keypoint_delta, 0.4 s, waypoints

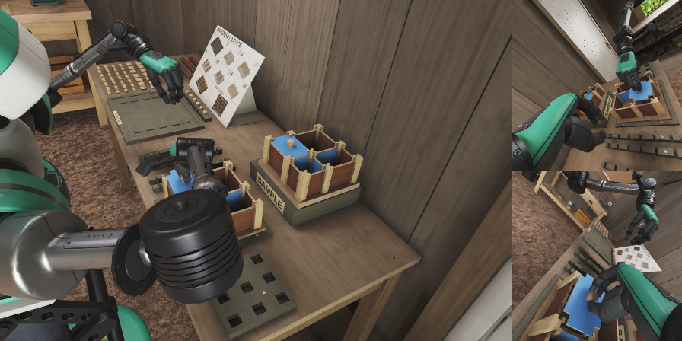R -143 560 691, 5 97 24, -44 -19 88, 13, tips 16 31 124, 24 60 126, 6 59 125, -10 42 59, -22 41 53. L -212 455 900, 29 94 -17, -80 34 50, 18, tips 15 -30 124, 24 -63 125, 7 -63 125, -10 -40 66, -22 -39 60. Base. Camera 703, 4 61 79, 100 -6 0

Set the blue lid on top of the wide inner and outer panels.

R500504506500497503510504480t501506498i499494498m500499499r500500500l501500500 L500500500504498498496501502t500499500i500501500m500500500r500500500l500500500 B500500500
